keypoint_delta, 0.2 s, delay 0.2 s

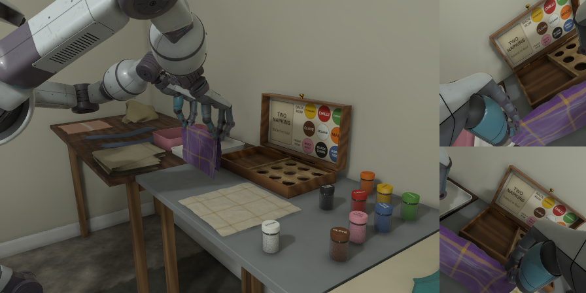R -21 318 1232, 0 100 0, 83 0 56, 0, tips 21 52 151, 31 65 153, 6 66 152. L -139 316 1406, 0 100 -1, -83 0 -56, 0, tips 22 -53 152, 32 -67 155, 6 -63 152. Base. Camera 497, -1 28 96, 100 4 0

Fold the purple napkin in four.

R523503514502501502502500502t504524489i498484493m501495498 L521503515505501503505500503t503476489i498519491m501504497
